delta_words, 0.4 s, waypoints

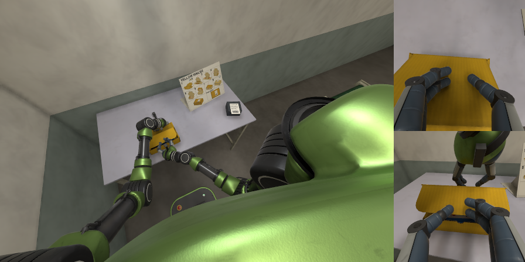R -224 796 370, -52 33 79, 82 -8 57, 20, tips 0 -19 145, 12 18 147, -12 18 147. L -261 812 500, -19 91 38, 89 0 45, 30, tips 0 24 146, 12 -23 147, -12 -23 147. Base. Camera 972, 0 87 50, 100 0 0

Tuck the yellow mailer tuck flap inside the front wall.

R left 14 down 13 away 24 tipnear 1 cw 3 tipleft 5 open 1t500500500i500500500m500500500 L right 1 down 5 near 5 tipaway 0 open 1t500500500i500500500m500499501 B500500500
